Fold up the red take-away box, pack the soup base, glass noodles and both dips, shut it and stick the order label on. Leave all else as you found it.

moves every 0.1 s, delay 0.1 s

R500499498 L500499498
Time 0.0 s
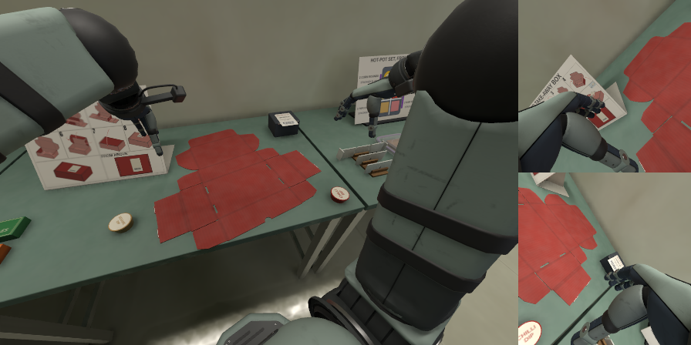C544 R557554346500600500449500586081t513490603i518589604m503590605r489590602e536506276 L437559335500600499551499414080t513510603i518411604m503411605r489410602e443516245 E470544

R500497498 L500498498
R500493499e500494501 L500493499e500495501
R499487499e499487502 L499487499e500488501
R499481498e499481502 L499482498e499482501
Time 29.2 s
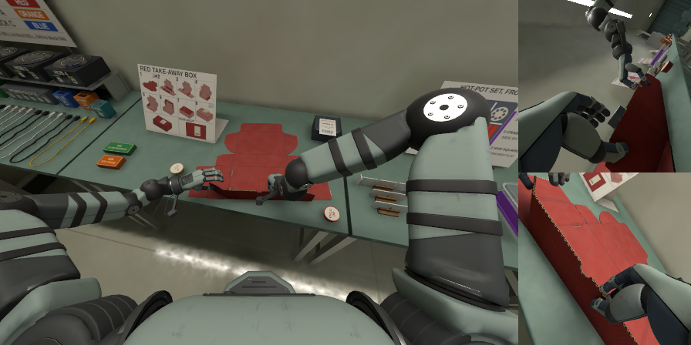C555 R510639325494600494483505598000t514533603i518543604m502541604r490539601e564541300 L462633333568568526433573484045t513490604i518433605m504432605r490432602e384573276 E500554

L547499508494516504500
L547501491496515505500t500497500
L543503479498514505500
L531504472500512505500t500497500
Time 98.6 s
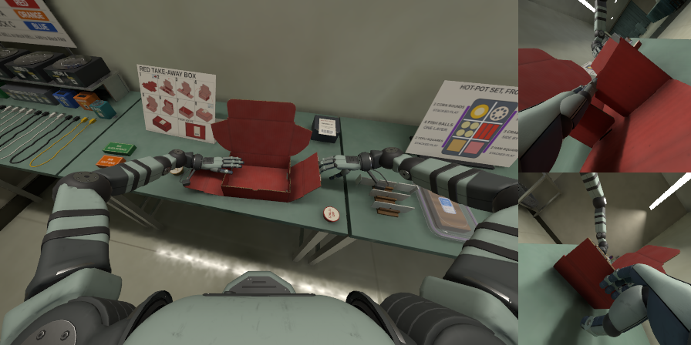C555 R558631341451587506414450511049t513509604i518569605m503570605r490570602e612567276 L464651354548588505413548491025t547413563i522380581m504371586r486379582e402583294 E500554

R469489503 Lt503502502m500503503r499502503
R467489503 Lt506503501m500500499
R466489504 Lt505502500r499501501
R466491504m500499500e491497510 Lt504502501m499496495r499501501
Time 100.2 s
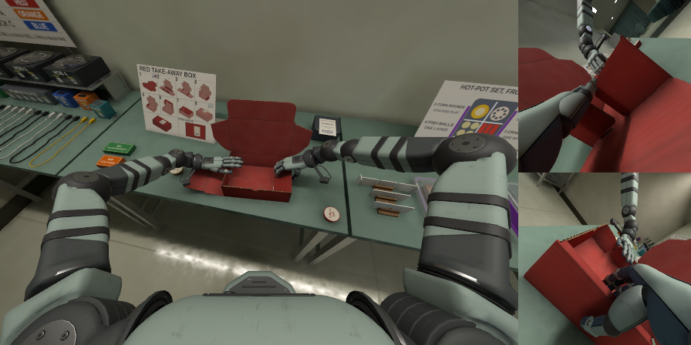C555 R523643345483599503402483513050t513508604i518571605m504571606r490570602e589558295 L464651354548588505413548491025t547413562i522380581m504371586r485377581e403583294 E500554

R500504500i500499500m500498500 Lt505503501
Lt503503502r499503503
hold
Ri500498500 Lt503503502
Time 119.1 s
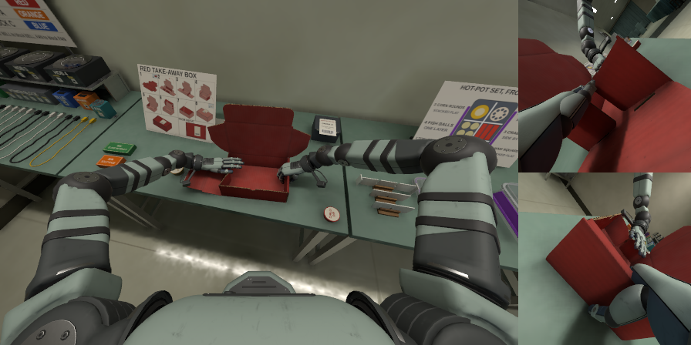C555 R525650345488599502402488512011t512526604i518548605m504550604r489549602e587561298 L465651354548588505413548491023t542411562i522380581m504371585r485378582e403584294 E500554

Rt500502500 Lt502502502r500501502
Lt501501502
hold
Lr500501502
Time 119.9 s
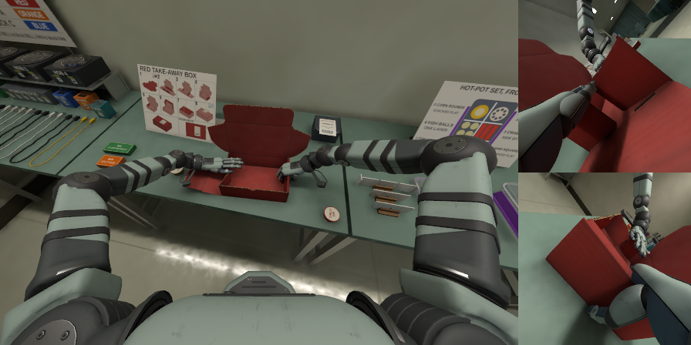C555 R525650345488599502402488512013t512525604i518550605m504551605r489550602e587561298 L465651354548588505413548491024t541412563i522380581m504371585r485378581e403583294 E500554

R503478499500501503500t500499500m500501500e509492493 Lt502500500
R501471499500500503500i500501500m500502500r500501500e510489491 Lt503501500r500501501
R501466499501500504500t500498500i500501500r500501500 Lt501501500r500503502
R502463499501500504500t500496500i500503500m500503500r500503500
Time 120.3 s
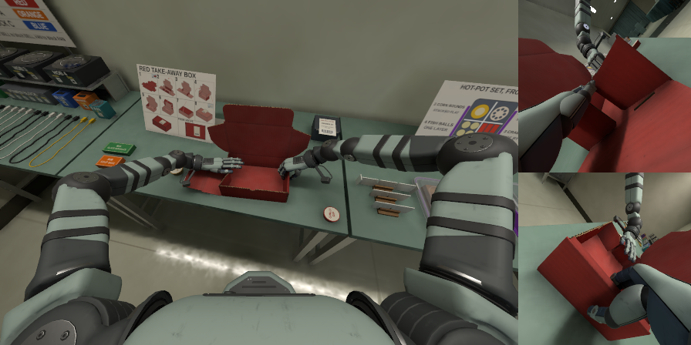C555 R525640344485599502402485513016t512524605i518552605m504553605r489552602e590557295 L464651354548588505413548491023t541411562i522380581m504371585r485378581e403583294 E500554

R503462500500500504500t500493500i500508500m500507500r500508499
R503464499500500504500t500491500i500512500m500511500r500511499 Lr500503502
R501477499t501491499m500510500r500511500 Lt504501501r499502502
Rt501495500 Lt503501501r499500501
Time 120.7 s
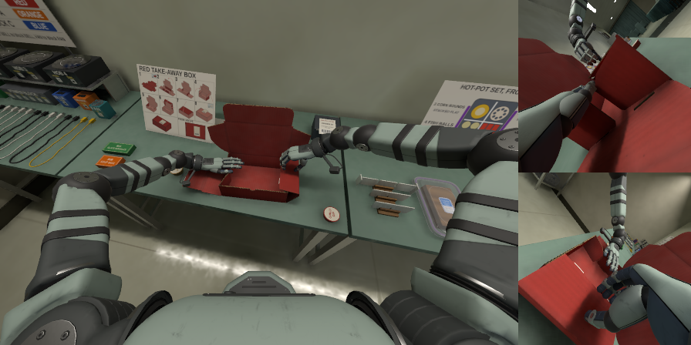C555 R526627344480598503403480513030t512518605i518560605m504560605r489559602e594550289 L464652354548588505413548491023t540411562i522380581m504371585r486380583e403583294 E500554

Lr499500501
Lt501501501
R501498499i500501500m500501500r500501500
R505487499500500502500t500496500i500504500m500504500r500504500
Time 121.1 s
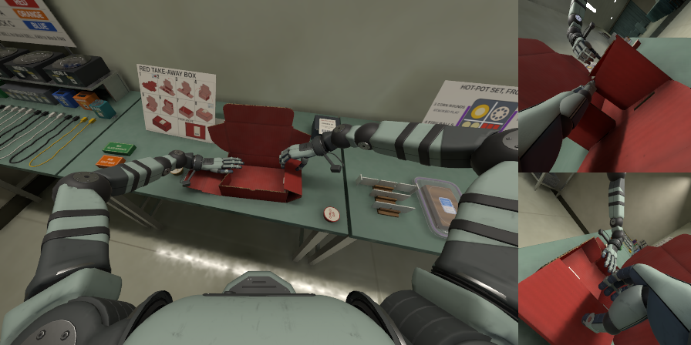C555 R526625344479598503403479513041t513512605i518566605m504566605r489566602e595549289 L464652354548588505413548491023t541411562i522380581m504371585r485379582e403583294 E500554

R512477498501500505500t500493500i500508500m500508500r500508500
R526480496502500511500t500490500i500510500m500510500r500510500 Lt502501501
R538491495502499516500t500489500i500511500m500511500r500511500 Lt501501501
R542502495502499519500t500488500i500511500m500511500r500511500 Lt502501501
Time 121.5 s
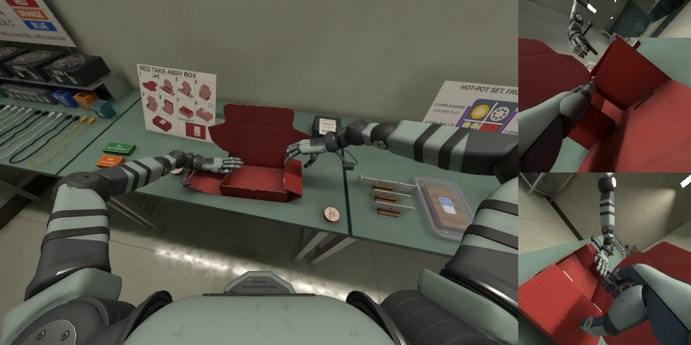C555 R532618343472596504405471513054t513506605i518573605m503573605r489573602e601549284 L465652354548588505413548491023t540411562i522380581m504371585r485379582e403583294 E500554

R537511496502499519500t500489499i500510500m500511500r500511500 Lt501501501r500501503
R525525497502500518500t500491498i500508499m500510500r500509500 Lt502501501
R512538498502500516500i500505499 Lr501501502
R503546499502500514500 Lt503501500r500500501
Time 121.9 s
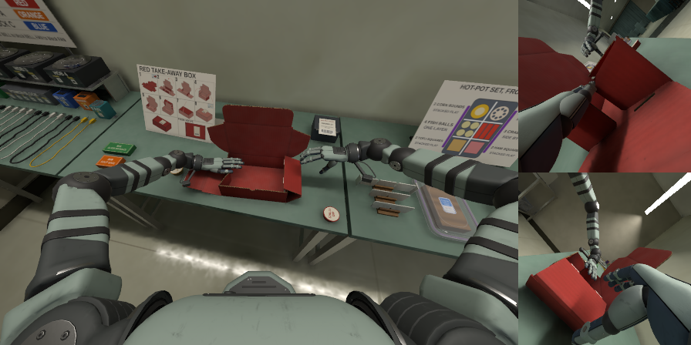C555 R546624342444583507418444510081t513492604i518588605m503588605r489588602e610564277 L464651354548588505413548491023t540412563i522380581m504371585r485378582e402583294 E500554

R498545500502500513500 Lt502500500r500501501
R488533500501500510500 Lt502501500r499501501
R477519501501500507500 Lt501500500
R469507503501501504500 Lr499502502
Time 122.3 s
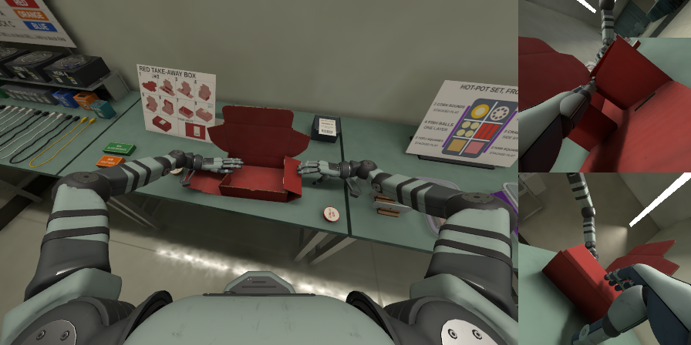C555 R543639342431572508428431508081t513490603i518589604m503590605r489590602e607584281 L464651354548588505413548491023t541412562i522380581m504371585r486378582e402583294 E500554

R469500503500501503500 Lt502501500r499501501
R475488502500500505500 Lt501500500r499501501
R481478501501500506500e500502499 Lr499500500
R482476501501500505500e501497500 Lr499500499
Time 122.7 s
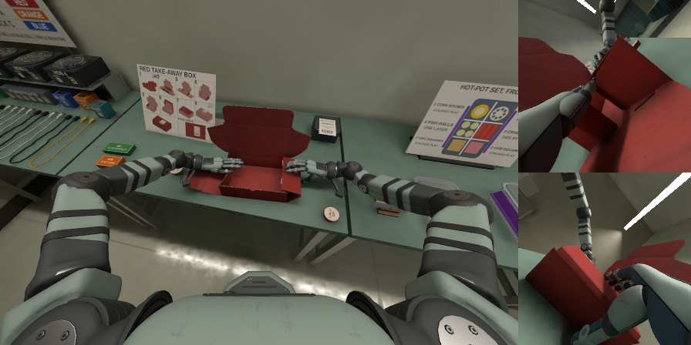C555 R532637344426567509433426508081t513490603i518589604m503590605r489590602e604587284 L464651354548588506413548492023t542411562i522380581m504371585r486379583e402583294 E500554

R479480501e496494505
R475488502500500499500e492493509 Lt500501501r499500499
R475496503500500497500
R484500501 Lr499500498
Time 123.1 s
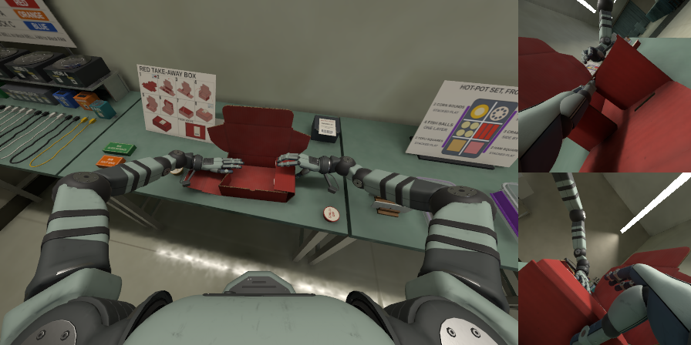C555 R523630345425566509435425508081t513488602i518589604m503590605r489590602e603585286 L464651354548588506413548492023t541411562i522380581m504371585r486379583e402583294 E500554

R493500500500500499500 Lr499500498
Rt500503501 Lt502501501r499500498
Lt501500501r499500497
Rt500504501 Lt502501500r499499496
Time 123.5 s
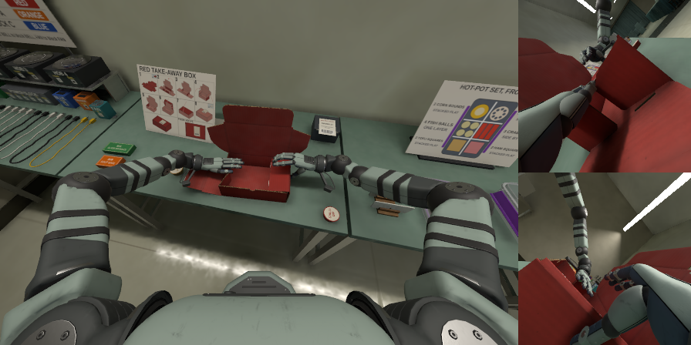C555 R520630345427567509433426508081t512487602i518589604m503590605r489590602e602583287 L464651354548588506413548491024t541412562i522380581m504371585r485379583e402583294 E500554

Lt501500500r499499496
Rt500505502m500499500 Lr499500498
R499501499500500498500t500506502i500497501m500496500r501497500 Lt501501501
R498503499499500493500i500493501m500492500r501493500 Lr500501501
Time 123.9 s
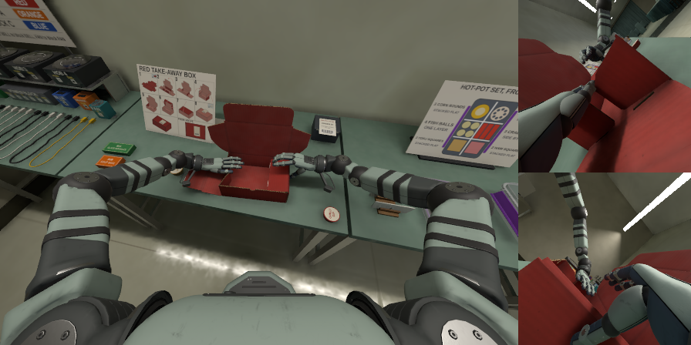C555 R520630345427567509433426508081t513490603i518589604m503589605r489589602e602583287 L464652354547588505413548491023t541411562i522380581m504371585r484378578e403584294 E500554

R497504500499500490500t500504501i500490501m500490500r500490500 Lr501500502
R497505500499500489500i500490500m500489500r500490500
R497505499498500489500i500490499m500489500r500490500 Lr501501502
R498505499498500489500t500503501i500501500m500501500r500495500 Lm500501501r501502503
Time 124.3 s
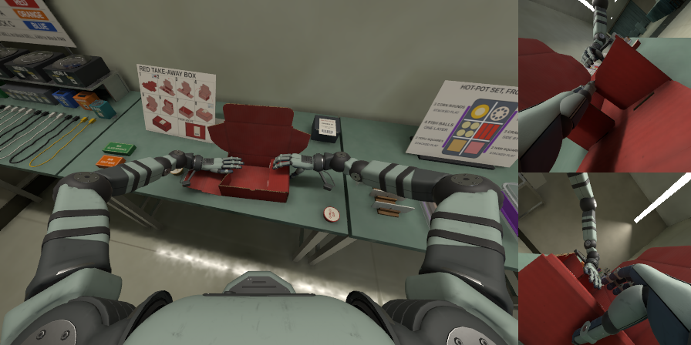C555 R520633345437577508423437509071t513493604i518577605m503577605r490578602e601578288 L464652354547588505413548491023t540411562i522380581m504371585r485377579e403584294 E500554

R498504500499500489500t500509502i500501501m500502500 Lt502501501
R498504500499500489500 Lt501501501
R498504499499500489500t500510501i500496500m500498500r500498500 Lt502501501r500502503
R499504499499500489500t500508500 Lt501501501
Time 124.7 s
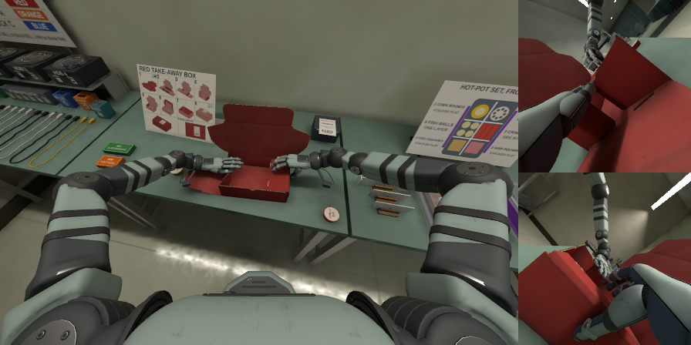C555 R520635345450587506414450511067t513498605i518576606m503577605r490574602e599571290 L464652354547588505413548491023t540411562i522380581m504372586r485378580e402584294 E500554

R499504500498500489500 Lt502501501
R499504500498500489500t500505500m500499500r500499500 Lt501501501r499501501
R500504500499500489500t500505500i500498500m500498500r500498500 Lt502501501r499501502
R500504499499500489500m500497500
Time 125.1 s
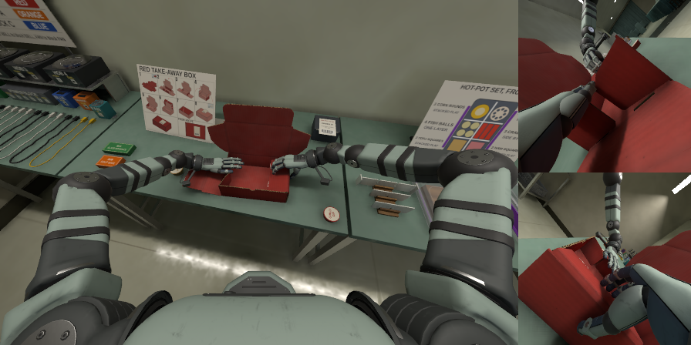C555 R520637345465594504407465512059t513503605i518573606m503575605r490572602e595564292 L464652354548588505413548491023t540411562i522380581m504372586r485378581e403583294 E500554

R500507499499500489500i500497500r500497500 Lm500499500
R499512500499500490500t500503500i500497500m500497500r500497500 Lr500503503
R498515500499500490500t500503500i500496500m500497500r500497500
R498514500498500490500t500504500 Lt501500501r500503503
